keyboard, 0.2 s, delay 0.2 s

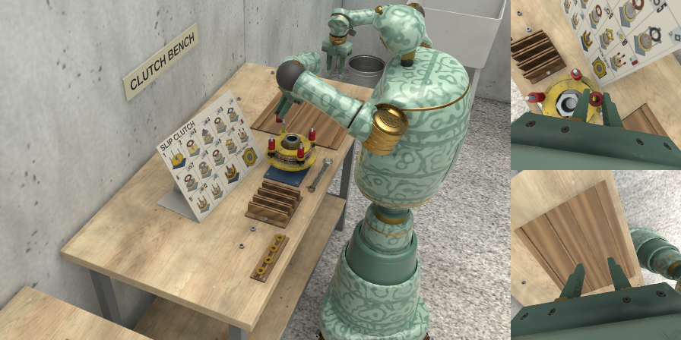R 317 1057 1947, 0 100 0, 81 0 -58, 43. L 80 1064 1629, -46 87 -19, -37 1 93, 22. Base. Camera 1273, 0 63 78, 100 1 0

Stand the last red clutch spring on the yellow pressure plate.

L> d3 f4 w6 x22
